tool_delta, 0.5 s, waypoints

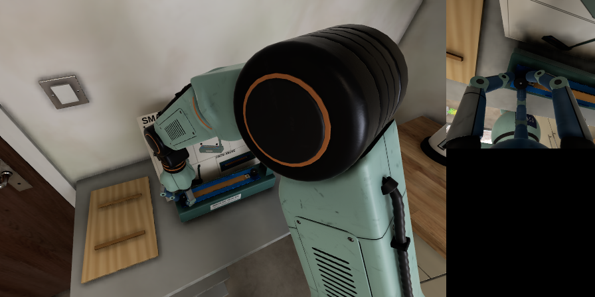R -123 550 340, 1 100 0, 98 -1 21, 25, tips 0 -20 146, 17 9 146, -19 13 147. Base. Camera 635, 0 71 71, 100 0 0

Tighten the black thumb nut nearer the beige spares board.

R501507474500500492503t500499500i502502499m499501500 B500500500
